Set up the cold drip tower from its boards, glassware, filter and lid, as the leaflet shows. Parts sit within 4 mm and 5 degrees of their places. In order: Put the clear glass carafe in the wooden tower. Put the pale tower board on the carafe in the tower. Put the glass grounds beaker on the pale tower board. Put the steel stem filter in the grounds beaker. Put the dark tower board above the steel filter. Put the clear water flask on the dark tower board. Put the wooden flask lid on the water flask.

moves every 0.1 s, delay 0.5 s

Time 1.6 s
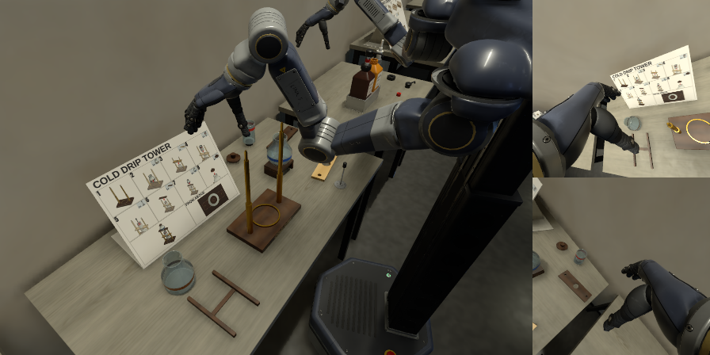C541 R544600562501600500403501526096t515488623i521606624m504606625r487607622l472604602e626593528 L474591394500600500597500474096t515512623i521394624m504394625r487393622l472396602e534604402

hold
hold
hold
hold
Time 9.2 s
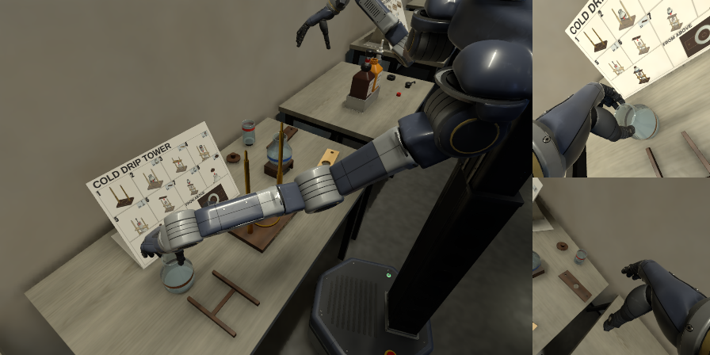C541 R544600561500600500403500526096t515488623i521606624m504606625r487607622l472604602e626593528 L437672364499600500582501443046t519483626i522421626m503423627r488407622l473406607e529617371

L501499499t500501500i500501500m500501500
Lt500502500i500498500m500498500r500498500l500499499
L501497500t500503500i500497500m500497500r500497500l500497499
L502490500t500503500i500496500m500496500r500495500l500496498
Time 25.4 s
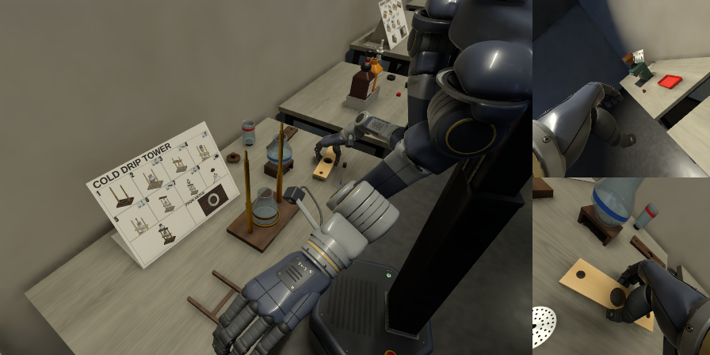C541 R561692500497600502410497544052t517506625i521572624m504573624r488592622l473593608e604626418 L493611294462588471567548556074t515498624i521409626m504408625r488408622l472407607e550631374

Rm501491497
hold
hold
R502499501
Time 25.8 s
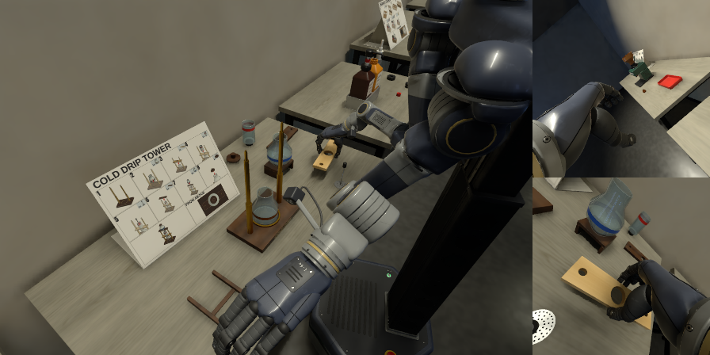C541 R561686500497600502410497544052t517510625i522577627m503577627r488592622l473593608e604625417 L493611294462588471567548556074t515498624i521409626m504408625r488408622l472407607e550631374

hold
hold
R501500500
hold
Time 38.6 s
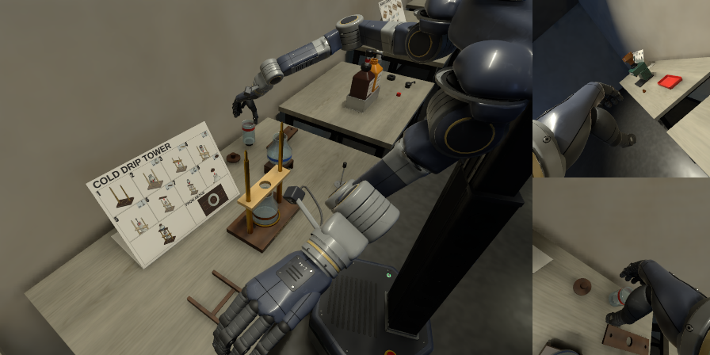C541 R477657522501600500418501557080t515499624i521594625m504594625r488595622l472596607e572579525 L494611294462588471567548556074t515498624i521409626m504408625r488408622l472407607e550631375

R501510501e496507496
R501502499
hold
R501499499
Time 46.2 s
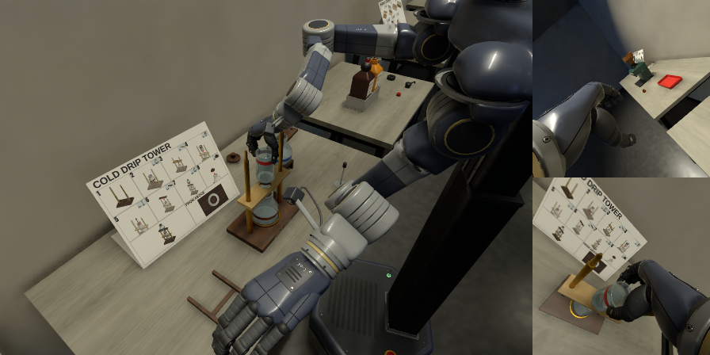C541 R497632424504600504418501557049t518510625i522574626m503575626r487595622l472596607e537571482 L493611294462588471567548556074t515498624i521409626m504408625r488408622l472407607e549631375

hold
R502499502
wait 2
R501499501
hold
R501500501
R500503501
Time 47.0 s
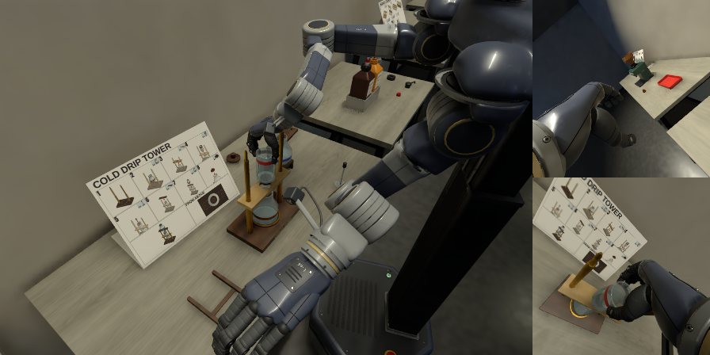C541 R497632424504600504418501557049t518510625i522574626m503575626r487595622l472596607e537571482 L493611294462588471567548556074t515498624i521409626m504408625r488408622l472407607e550631375

R499507501
R500509500
R501510500
R501509501
R501509501
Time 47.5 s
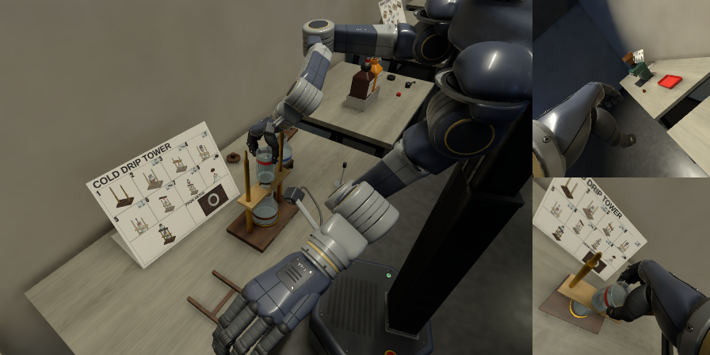C541 R497632424504600504418501557049t518510625i522574626m503575626r487595622l472596607e537571482 L493611294462588471567548556074t515498624i521409626m504408625r488408622l472407607e550631375

R501508501
R501507500
R501504500
hold
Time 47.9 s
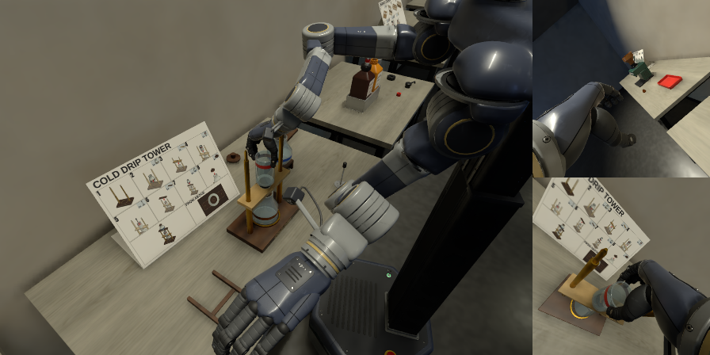C541 R496637424504600504418501557049t518510625i522574626m503575626r487595622l472596607e537574482 L493611294462588471567548556074t515498624i521409626m504408625r488408622l472407607e550631375

R502501501
Re499496499
hold
hold
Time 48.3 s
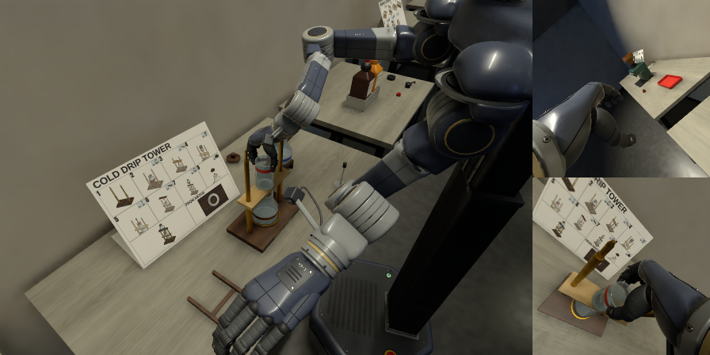C541 R496640424504600504418501557049t518510625i522574626m503575626r487595622l472596607e537576481 L493611294462588471567548556074t515498624i521409626m504408625r488408622l472407607e549631375

hold
Re504518502
Re507533501
Re510539500
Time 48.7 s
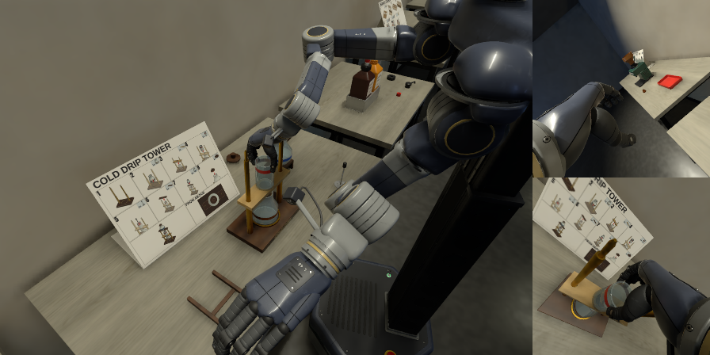C541 R496640424504600504418501557049t518510625i522574626m503575626r487595622l472596607e537574481 L493611293462588471567548556074t515498624i521409626m504408625r488408622l472407607e549631375

Re511538497
Re512536495
Re513534493
Re514533491
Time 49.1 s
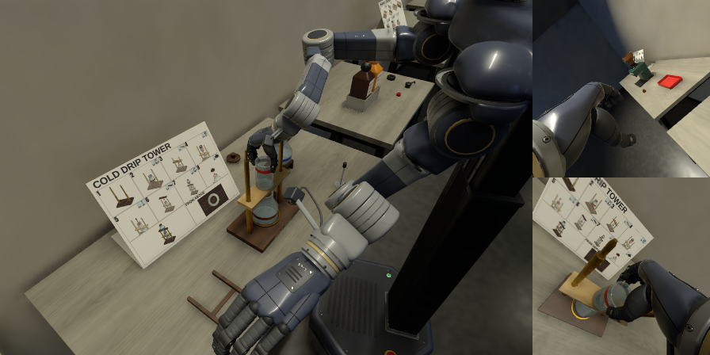C541 R496640424504600504418501557049t518510625i522574626m503575626r487595622l472596607e539581482 L493611293462588471567548556074t515498624i521409626m504408625r488408622l472407607e550631375

R501500500e515532489
Re515530487
Re516528486
Re516526485
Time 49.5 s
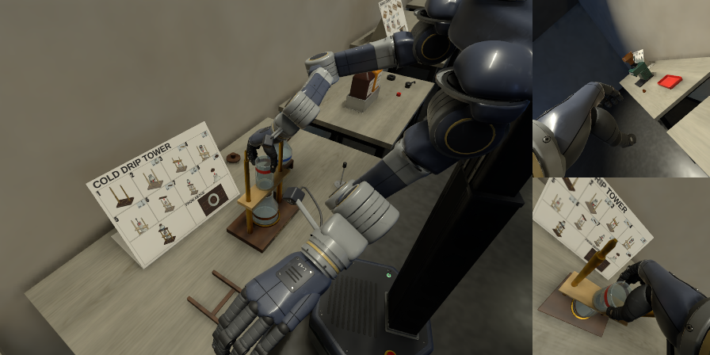C541 R496640424504600504418501557049t518510625i522574626m503575626r487595622l472596607e544596480 L493611293462588471567548556074t515498624i521409626m504408625r488408622l472407607e550631375

Re516524483
Re516521482
R502500501501500501500e517519482
Re516518481
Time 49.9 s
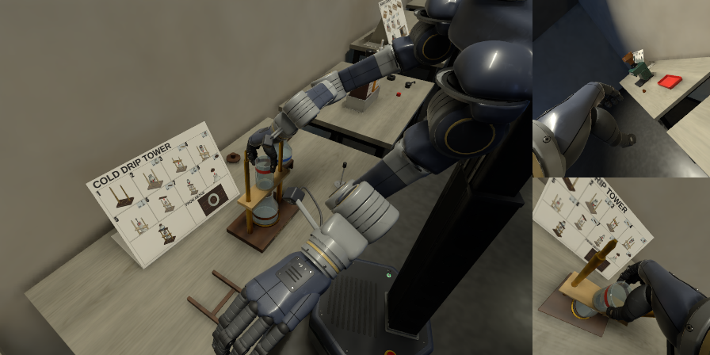C541 R496640424505600504418502557049t518510625i522574626m503575626r487595622l472596607e550609475 L493611294462588471567548556074t515498624i521409626m504408625r488408622l472407607e550631375

Re516516481
Re515513480
Re515511480
R501500501e515510480
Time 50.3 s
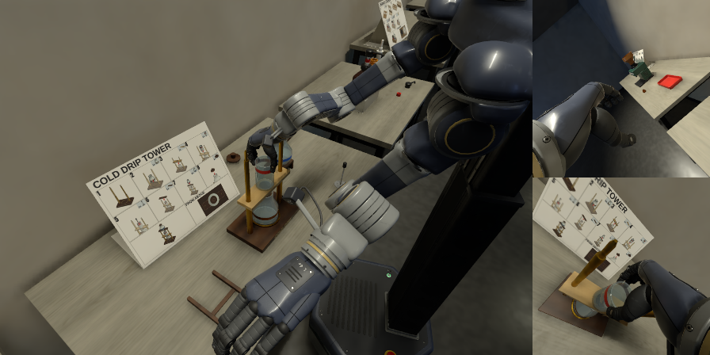C541 R496640424504600504418501557049t518510625i522574626m503575626r487595622l472596607e557618467 L493611293462588471567548556074t515498624i521409626m504408625r488408622l472407607e550631375

Re514509480
Re513507480
Re513506480
Re513504480
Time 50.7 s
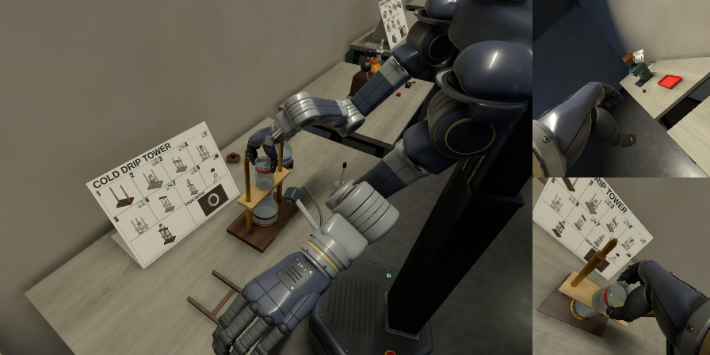C541 R496640424504600504418501557049t518510625i522574626m503575626r487595622l472596607e564624459 L493611293462588471567548556074t515498624i521409626m504408625r488408622l472407607e550631375

Re513503480
Re512502480
Re512501479
Rt500516499i499500500e512500479
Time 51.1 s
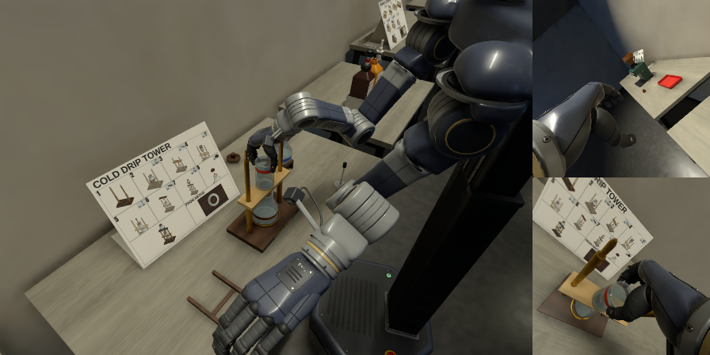C541 R496640424504600504418501557049t518510625i522574626m503575626r487595622l472596607e570628450 L493611293462588471567548556074t515498624i521409626m504408625r488408622l472407607e550631375

Rt500507500m500497500
Rt500499500i500499500m500501500e503499493
R501499501t500498500i501500500m500501500r500502500l500501499
Rt500497500i501502500m500502500r500504500l500503499
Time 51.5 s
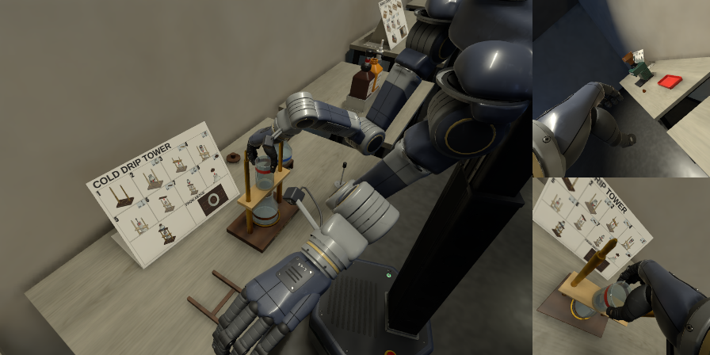C541 R496640424504600504418501557049t518510625i522574626m503575626r487595622l472596607e575628441 L493611293462588471567548556074t515498624i521409626m504408625r488408622l472407607e550631375

R501493501t500496500i500503500m500504500r500505500l500504498
R501485501t499491500i500513500m500513499r500509500l499508496
R502474502t498489500i499516500m501516499r500508500l500507497
R503464505t497493499m501512499l500506497
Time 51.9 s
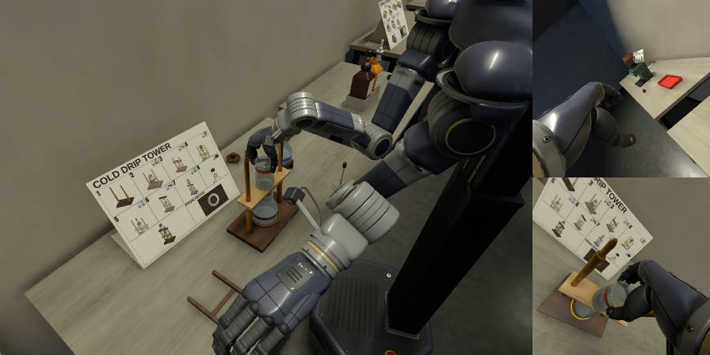C541 R496640424504600505418501557053t519509625i522576626m503577627r487595622l472596607e577628437 L493611293462588471567548556074t515498624i521409626m504408625r488408622l472407607e550631375

R506458511500505500500t498500499r500500499l500502499
R509458518500513500500r500496500l500498501e485484486
R511459524500517501500t499502500r500495500l500496502e489481478
R513458527500518501500r500494500l500495502e492478472
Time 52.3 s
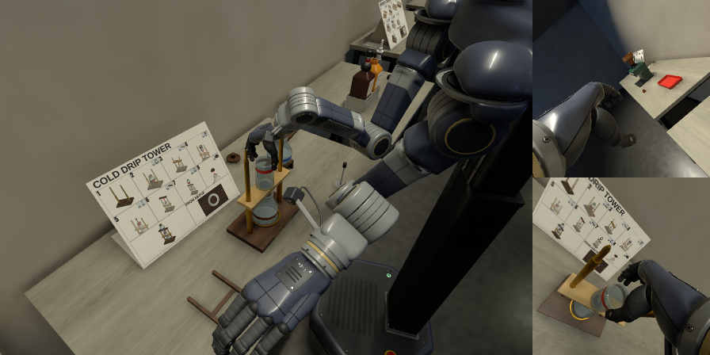C541 R496634424504600505418501557073t518500625i522588626m503588626r487605622l472601604e575627436 L493611293462588471567548556074t515498624i521409626m504408625r488408622l472407607e550631375

R518463529500518501500r500493500l500495502e497477469
R524472529500519500500r500493500l500496502e504480470
R527485526501519500500l500497502e509487476
R527498522501518500500l501497502e513496483
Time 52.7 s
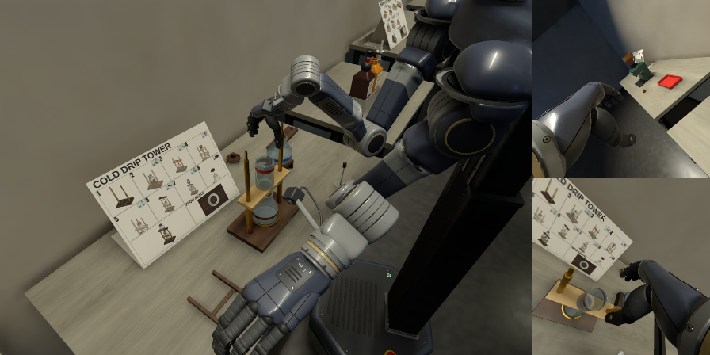C541 R499616431504600504428500569078t516500624i521593626m504593626r487603622l472601604e569620429 L493611294462588471567548556074t515498624i521409626m504408625r488408622l472407607e550631375

R527511518501518501500l500499500e520503487
R530521516501519501500e528506486
R534528515501519500500e535508487
R537533515501518500500l500501500e538509489
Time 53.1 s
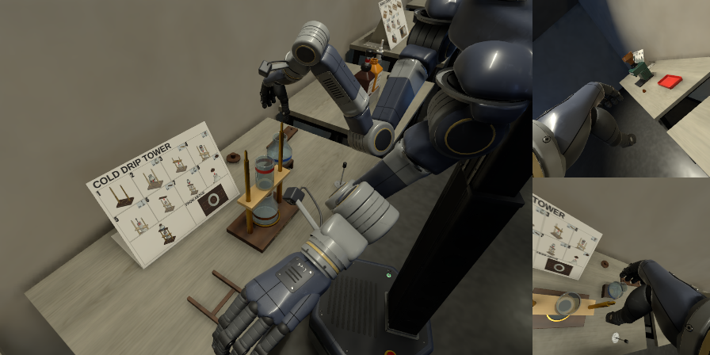C541 R508604443503600502449500586078t515500625i521594626m504594626r487594622l472596607e570612417 L493611293462588471567548556074t515498624i521409626m504408625r488408622l472407607e550631375

R538535515500518501500e540509491
R538536516500518501500e540506492
R538535516501518501500e538501492
R538535515501518500500e537497490
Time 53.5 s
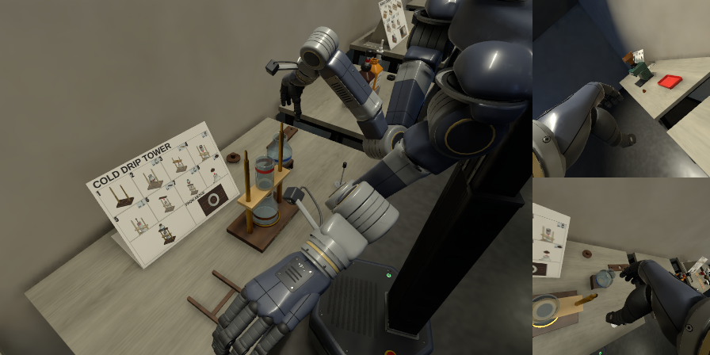C541 R521612450503600501475500597078t515500625i521594626m504594626r487594622l472594607e582614411 L493611293462588471567548556074t515498624i521409626m504408625r488408622l472407607e550631375

R538536515500519500500e533497493
R538536515500519500500e530493493
R538535515500518500500e526485487
R538535515500518501500e517469476
